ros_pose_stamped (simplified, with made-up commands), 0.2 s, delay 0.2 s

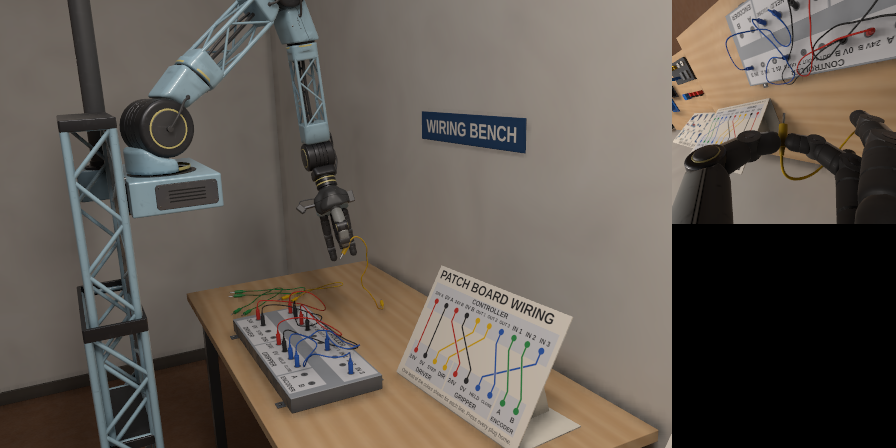R 530 -6 292, 5 -46 -89, 30 85 -43, 4, tips 0 -16 158, 30 94 176, 0 12 161, -30 95 176. Base. Camera -148 -1488 765, 39 89 -24, 91 -41 -5
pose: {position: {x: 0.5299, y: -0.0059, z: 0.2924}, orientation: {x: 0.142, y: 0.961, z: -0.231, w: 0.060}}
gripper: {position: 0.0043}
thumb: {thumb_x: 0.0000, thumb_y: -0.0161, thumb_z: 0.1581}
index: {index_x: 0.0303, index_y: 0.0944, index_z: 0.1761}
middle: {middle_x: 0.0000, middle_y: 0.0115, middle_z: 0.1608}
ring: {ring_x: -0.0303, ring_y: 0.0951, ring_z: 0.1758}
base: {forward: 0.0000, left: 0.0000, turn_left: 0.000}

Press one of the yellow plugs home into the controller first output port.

pose: {position: {x: 0.4981, y: -0.0017, z: 0.2880}, orientation: {x: 0.388, y: 0.886, z: -0.217, w: 0.129}}
gripper: {position: 0.0000}
thumb: {thumb_x: 0.0000, thumb_y: -0.0012, thumb_z: 0.1480}
index: {index_x: 0.0303, index_y: 0.0943, index_z: 0.1758}
middle: {middle_x: 0.0000, middle_y: -0.0126, middle_z: 0.1438}
ring: {ring_x: -0.0303, ring_y: 0.0948, ring_z: 0.1759}
base: {forward: 0.0001, left: 0.0000, turn_left: 0.000}
